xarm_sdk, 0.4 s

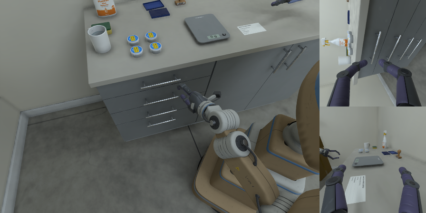R 332 -565 1016, 79 61 -7, 61 -79 -7, 126, tips 0 -74 146, 0 74 147. L 474 68 889, 75 -48 -45, -47 9 -88, 26, tips 0 22 146, 0 -20 146. Camera 334 472 1437, 28 -46 -84, -87 -49 -2
right.set_servo_cartesian([332.1, -564.5, 1015.7, -136.8, -84.4, -5.7])
right.set_gripper_position(850)
right.move_thumb(0.0, -74.4, 146.1)
right.move_index(0.0, 73.6, 146.7)
left.set_servo_cartesian([473.9, 68.3, 889.0, -116.9, -9.2, -118.0])
left.set_gripper_position(177)
left.move_thumb(0.0, 22.3, 146.2)
left.move_index(0.0, -20.5, 146.3)

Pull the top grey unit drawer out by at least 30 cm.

right.set_servo_cartesian([332.2, -564.3, 1015.7, -137.2, -84.5, -5.3])
left.set_servo_cartesian([517.0, 18.2, 845.6, -121.1, 5.5, -121.9])
left.set_gripper_position(191)
left.move_thumb(0.0, 22.5, 146.4)
left.move_index(0.0, -22.5, 146.8)
